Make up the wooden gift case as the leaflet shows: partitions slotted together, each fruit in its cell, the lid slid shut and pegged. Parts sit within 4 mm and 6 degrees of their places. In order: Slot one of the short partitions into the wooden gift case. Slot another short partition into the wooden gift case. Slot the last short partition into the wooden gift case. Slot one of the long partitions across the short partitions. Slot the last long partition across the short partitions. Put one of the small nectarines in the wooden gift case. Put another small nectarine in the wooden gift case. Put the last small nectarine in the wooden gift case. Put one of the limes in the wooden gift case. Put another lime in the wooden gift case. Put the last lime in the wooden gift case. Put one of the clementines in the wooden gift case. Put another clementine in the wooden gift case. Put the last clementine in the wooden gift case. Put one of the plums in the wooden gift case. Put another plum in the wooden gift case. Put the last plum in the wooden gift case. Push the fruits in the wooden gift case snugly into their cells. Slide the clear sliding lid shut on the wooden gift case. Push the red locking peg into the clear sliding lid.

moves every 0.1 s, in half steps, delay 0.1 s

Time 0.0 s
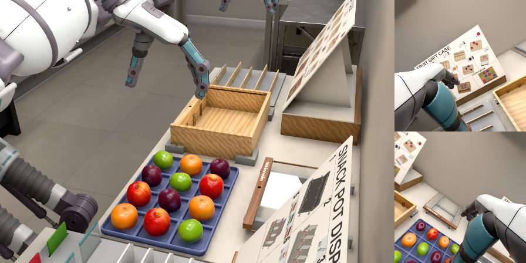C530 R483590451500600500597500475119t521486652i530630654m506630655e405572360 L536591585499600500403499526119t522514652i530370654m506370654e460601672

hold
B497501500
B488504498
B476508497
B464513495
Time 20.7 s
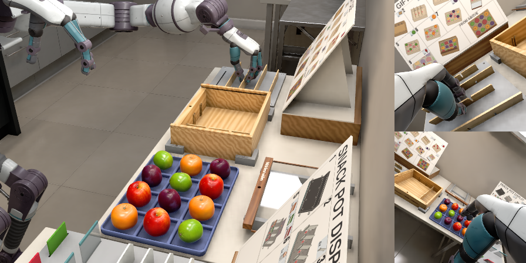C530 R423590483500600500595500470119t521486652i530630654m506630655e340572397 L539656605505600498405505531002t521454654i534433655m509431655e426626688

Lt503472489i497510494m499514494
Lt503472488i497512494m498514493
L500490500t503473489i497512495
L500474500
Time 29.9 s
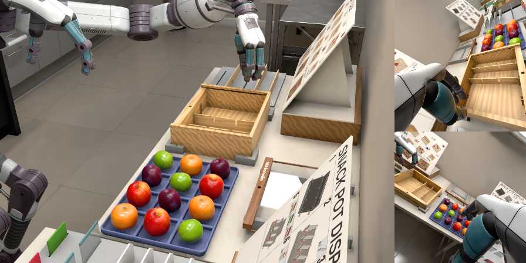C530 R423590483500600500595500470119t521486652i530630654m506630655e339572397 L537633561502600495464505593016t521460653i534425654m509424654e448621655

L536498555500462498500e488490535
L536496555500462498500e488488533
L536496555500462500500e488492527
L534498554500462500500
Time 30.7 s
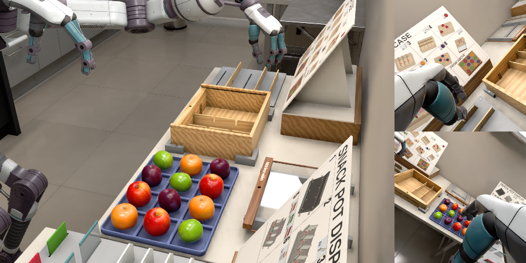C530 R423590483500600500595500470119t521486652i530630654m506630655e340572397 L552632585504600496420505560016t521460653i534425654m509424654e444618665

L535506552502464498500
L529534544502468498500
L524562534502476500500e489514511
L515566519502486500500
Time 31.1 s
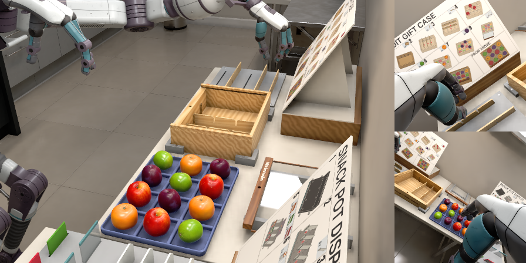C530 R422590483500600500595500470119t521486652i530630654m506630655e340572397 L560634596505600497407505537016t521460653i534425654m509424654e443618667

L506550506
L500528500
hold
hold
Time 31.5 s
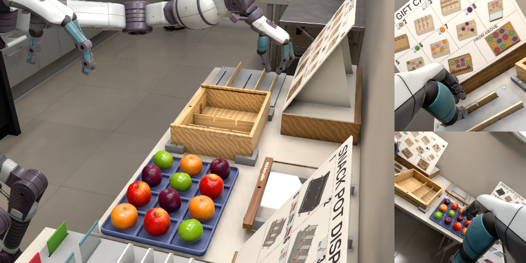C530 R423590483500600500595500470119t521486652i530630654m506630655e340572397 L561645598505600498405505531016t521460653i534425654m509424654e442621668

hold
L500516500
L502530498
L502542498
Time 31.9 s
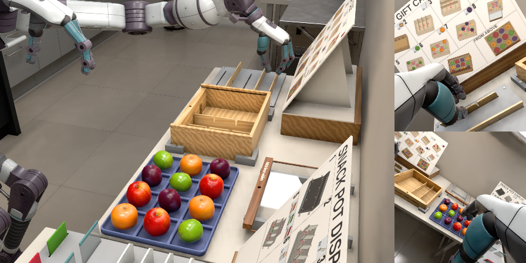C530 R423590483500600500595500470119t521486652i530630654m506630655e340572397 L561646598505600499405505531016t521460653i534425654m509424654e441622668

L502542498
L502536498
L500528498
L500514500
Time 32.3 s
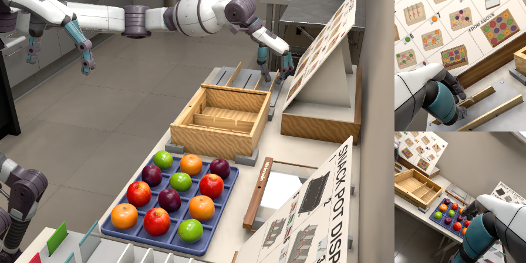C530 R423590483500600500595500470119t521486652i530630654m506630655e340572397 L562655598505600499405505531016t521460653i534425654m509424654e441625668

L500504500
hold
hold
Lt500497500i500503500m500503500
Lt500495500i500504500m500505500
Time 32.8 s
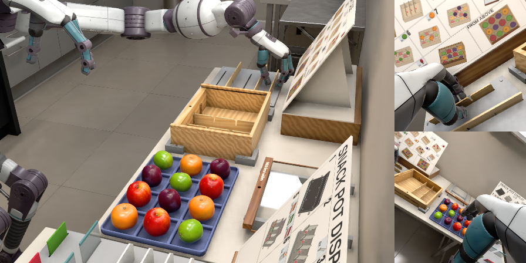C530 R423590483500600500595500470119t521486652i530630654m506630655e340572397 L562656598505600499405505531015t521460653i534425654m509424654e440626668

Li500505500
Lt500495500i500505500m500505500
Lt500496500i500505500m500505500
Lt500496500i500505500m500505500
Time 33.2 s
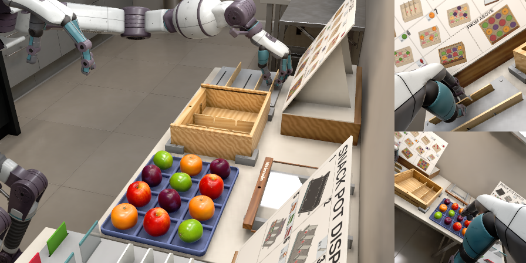C530 R423590483500600500595500470119t521486652i530630654m506630655e340572397 L562656598505600499405505531004t521454653i534430655m509430654e440626668

Lt500496500i500505500m500505500
Lt501495498i499502499m500502499
Lt502484494i498506497m499506496
Lt503474489i497511495m499510494
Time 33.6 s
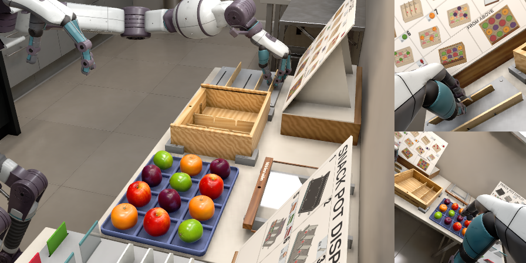C530 R423590483500600500595500470119t521486652i530630654m506630655e340572397 L562656598505600498405505531000t521453653i534433655m509433655e440626668

L500492500t503474489i497512495m499511494
L500474500i497513495m499512494
L500448500t503475490
L500426500e510466497
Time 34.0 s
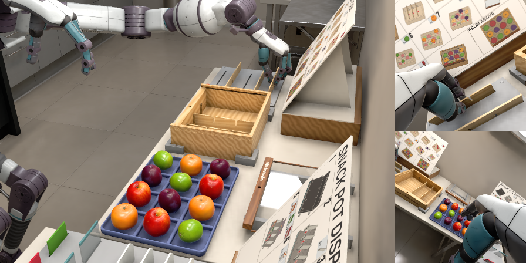C530 R423590483500600500595500470119t521486652i530630654m506630655e340572397 L562653598505600498405505531000t521451652i533433654m510433654e441625668

L496410498500502500500e512458497
L493398491500506500500
L485414481500516500500
L476448468500528500500
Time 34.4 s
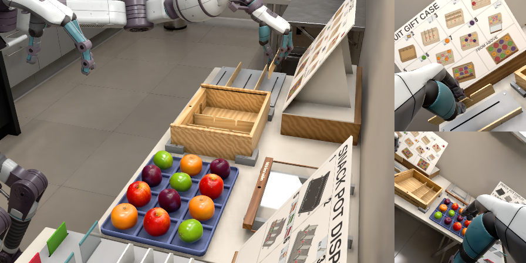C530 R423590483500600500595500470119t521486652i530630654m506630655e340572397 L561634596505600498406505534000t521451652i533433655m510433654e443618667

L469482460500536502500
L467496458500538502500
L467498458500538500500
L467498456500538500500
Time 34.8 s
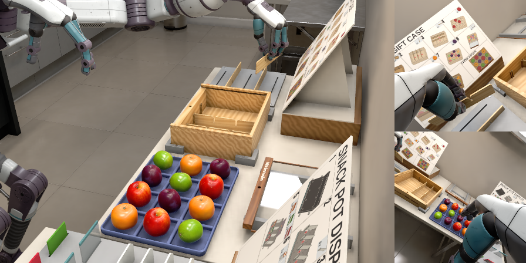C530 R423590483500600500595500470119t521486652i530630654m506630655e340572397 L554629588504600497418505557000t521451652i533433655m510433654e444616666

L465498456498540502500
L465498456498540502500e507500486
L467498458500538502500
L467498458500538502500
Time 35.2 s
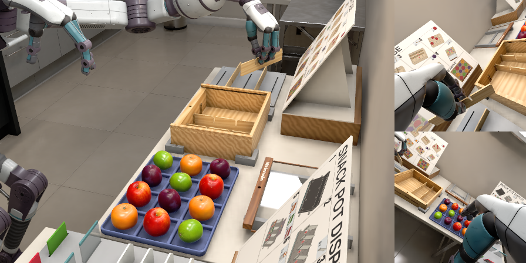C530 R423590483500600500595500470119t521486652i530630654m506630655e340572397 L547628579504600496437506578000t521451652i533433655m510433654e445617663

L467500456500538502500
L467498456500538500500
L467496456500538500500
L467498458500538502500
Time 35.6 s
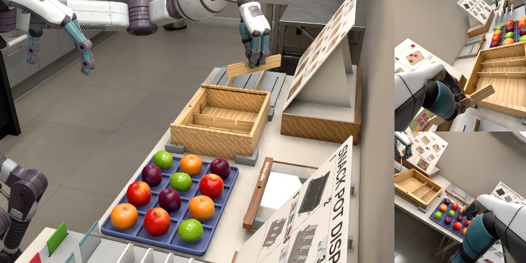C530 R423590483500600500595500470119t521486652i530630654m506630655e340572397 L540628569503600495461505592000t521451652i533433655m510433654e447618658

L467498458500538502500
L467498456500538502500
L467498456500538502500
L467496456500538502500e513492463
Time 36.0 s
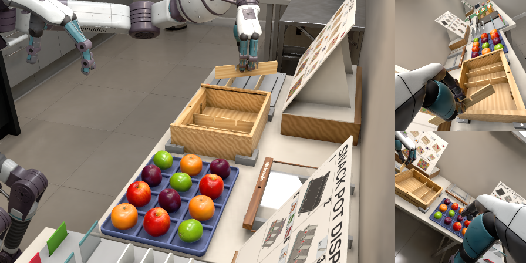C530 R423590483500600499595500470119t521486652i530630654m506630655e340572397 L532627560501600495488506599000t521451652i533433655m510433654e450618651

L467496456500538500500
L467496458502538500500
L465504458502536502500
L469514460500534502500
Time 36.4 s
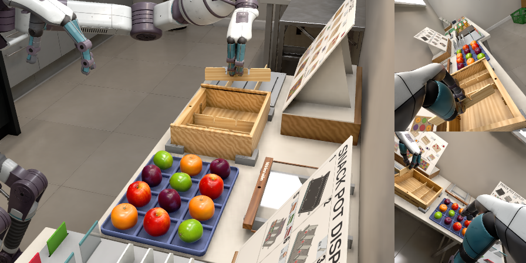C530 R423590483500600499595500470119t521486652i530630654m506630655e340572397 L525627551500600495516505599000t521451652i533433655m510433654e453617643

L476528468500526502500
L489536485500514500500
L498532498
L502518502
